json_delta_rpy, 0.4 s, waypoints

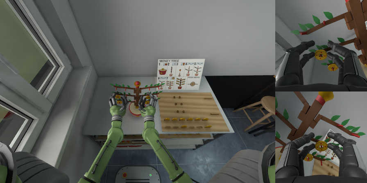R 546 -62 267, 100 2 -1, 2 -77 64, 34, tips 18 -25 147, 18 25 147, -18 26 147, -18 -25 147. L 544 121 278, 100 3 -1, 2 -81 -58, 34, tips 18 25 147, 18 -25 147, -18 -26 147, -18 25 147. Base. Head 0 52. Camera 107 0 890, 61 0 -79, 0 -100 0

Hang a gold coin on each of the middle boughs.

{"right": {"position": {"x": 8.0, "y": 0.4, "z": -2.9}, "rotation": {"roll": 0.0, "pitch": 0.1, "yaw": 0.0}, "thumb": {"thumb_x": 0.0, "thumb_y": -0.2, "thumb_z": 0.0}, "index": {"index_x": 0.0, "index_y": 0.3, "index_z": 0.1}, "middle": {"middle_x": 0.0, "middle_y": -13.0, "middle_z": -4.0}, "ring": {"ring_x": 0.0, "ring_y": 12.0, "ring_z": -4.0}}, "left": {"position": {"x": 8.0, "y": 0.2, "z": -2.9}, "rotation": {"roll": 0.0, "pitch": 0.1, "yaw": 0.0}, "thumb": {"thumb_x": 0.5, "thumb_y": 0.2, "thumb_z": 0.0}, "index": {"index_x": 0.0, "index_y": -0.4, "index_z": -0.3}, "middle": {"middle_x": 0.0, "middle_y": 10.9, "middle_z": -2.9}, "ring": {"ring_x": 0.0, "ring_y": -11.7, "ring_z": -3.0}}, "base": {"forward": 0.0, "left": -0.2, "turn_left": 0.0}}
